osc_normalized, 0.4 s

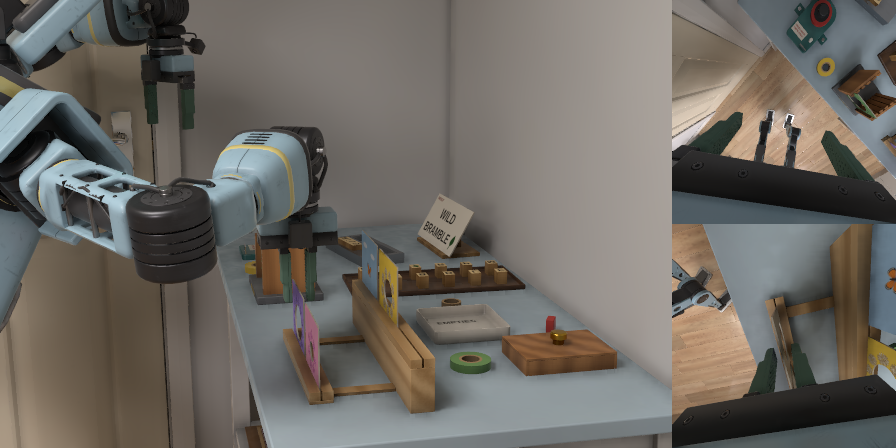R 349 -471 894, 1 -1 -100, 85 -53 1, 22. L 480 53 1091, 0 0 -100, 0 -100 0, 110. Base. Camera -550 -1553 1317, 65 72 -22, 74 -67 -2

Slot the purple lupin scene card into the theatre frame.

[0.000, 0.000, 0.003, 0.000, 0.000, 0.000, 1.00, 0.000, 0.000, 0.000, 0.000, 0.000, 0.000, -1.00, 0.000, 0.000, 0.000]
